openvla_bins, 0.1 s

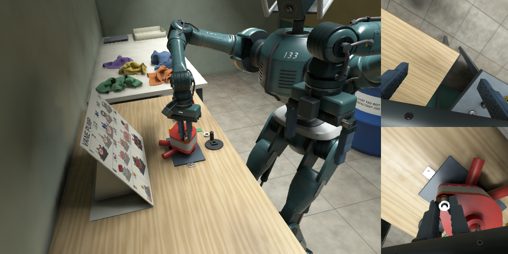R -16 30 1001, 7 86 50, -92 -14 37, 17. L 257 35 577, 8 87 49, 50 39 -77, 110. Base. Camera 624, -8 -87 -49

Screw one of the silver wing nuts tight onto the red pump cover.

128 128 128 128 128 128 102 128 128 128 128 128 128 255 128 128 128
